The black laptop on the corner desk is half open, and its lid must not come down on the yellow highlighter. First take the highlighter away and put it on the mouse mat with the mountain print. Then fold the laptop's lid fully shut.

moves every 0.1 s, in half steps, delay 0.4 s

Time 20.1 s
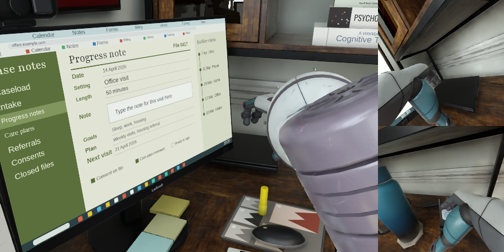C521 R682594425439577517528500596119t521486652i530630654m506630655e806566330 L548589461492588547539547420106t521505654i530379655m505379655e536533304

hold
hold
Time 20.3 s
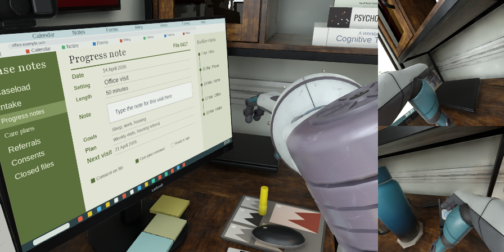C521 R682594424439577518528500596119t521486652i530630654m506630655e806566329 L549587459492586550538549422106t521505654i530379655m505379655e536533301

L500506497
hold
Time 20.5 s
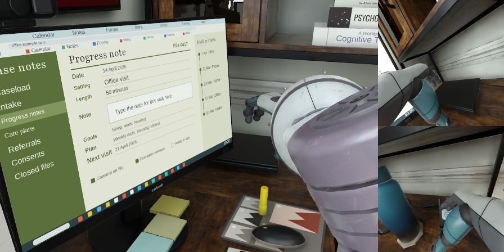C521 R682594425439577517528500596119t521486652i530630654m506630655e806566329 L549588459492586550539549422106t521505654i530379655m505379655e536533301

hold
hold
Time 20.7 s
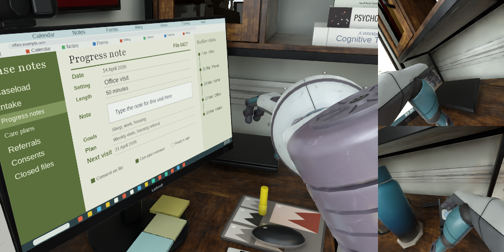C521 R682594424439577518528500596119t521486652i530630654m506630655e806566329 L549588459492586550539549422106t521505654i530379655m505379655e536533301

hold
hold
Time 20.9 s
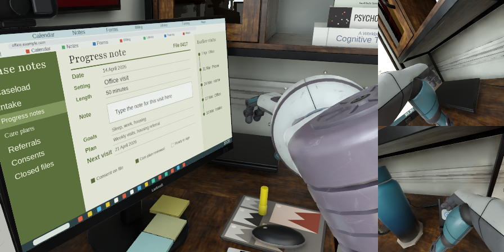C521 R682594424439577518528500596119t521486652i530630654m506630655e806566329 L549588459492586550539549422106t521505654i530379655m505379655e536533301

hold
hold
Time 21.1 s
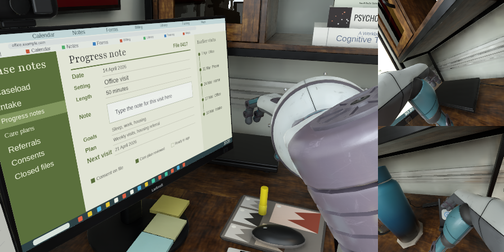C521 R682594425439577517528500596119t521486652i530630654m506630655e806566329 L549588459492586550539549422106t521505654i530379655m505379655e536533301

hold
hold
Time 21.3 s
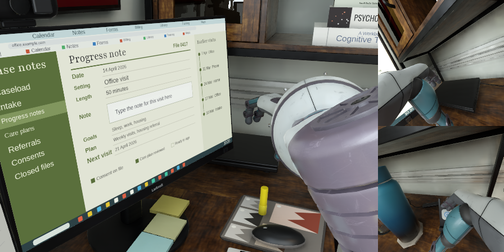C521 R682594424439577518528500596119t521486652i530630654m506630655e806566329 L549588459492586550539549422106t521505654i530379655m505379655e536533301

hold
hold
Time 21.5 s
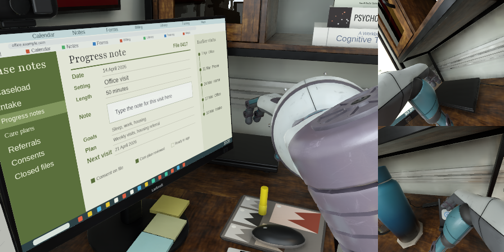C521 R682594425439577517528500596119t521486652i530630654m506630655e806566329 L549588459492586550539549422106t521505654i530379655m505379655e536533301

hold
hold
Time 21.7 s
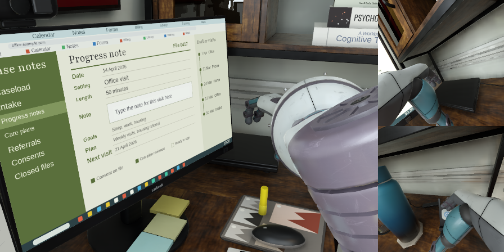C521 R682594424439577517528500596119t521486652i530630654m506630655e806566329 L549589459492586550539549422106t521505654i530379655m505379655e536533301

done
